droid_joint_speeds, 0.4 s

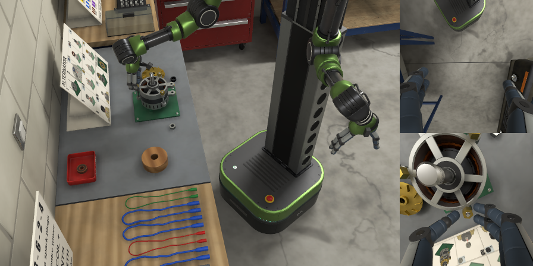R joints 14 21 64 -31 -106 -57, 525 -385 136, 4 3 -100, 77 64 5, 24, tips 0 -20 145, 12 21 147, -12 20 147. L joints 52 -14 124 -42 -106 -101, 199 480 256, 0 0 -100, -81 59 0, 126, tips 0 75 145, 12 -74 147, -12 -74 147. Torso joints 831. Base. Camera 1175 893 1439, -40 -52 -76, -77 63 -3

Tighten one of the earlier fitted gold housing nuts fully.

[-0.06, -0.24, 0.34, -0.28, 0.69, -1.21, 0.80, 0.000, -0.001, 0.003, 0.000, -0.003, 0.000, 0.000, 0.000, 0.000, 0.00, 0.00, 0.00, 0.00, 0.00, 0.00, 0.00, 0.000, 0.000, 0.000, 0.000, 0.000, 0.000, 0.000, 0.000, 0.000, 0.000, 0.000, 0.000, 0.000]
